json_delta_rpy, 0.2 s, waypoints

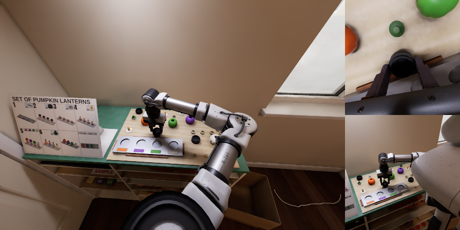R 689 44 930, 0 -1 -100, -34 -94 1, 47. Base. Camera 253 -8 1449, 73 -7 -68, -9 -100 0

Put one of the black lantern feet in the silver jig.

{"arm": {"position": {"x": -5.4, "y": 17.6, "z": 26.0}, "rotation": {"roll": 0.1, "pitch": -0.4, "yaw": 0.3}, "grip": 0.34}, "base": {"forward": -0.5, "left": -0.4, "turn_left": 0.0}}
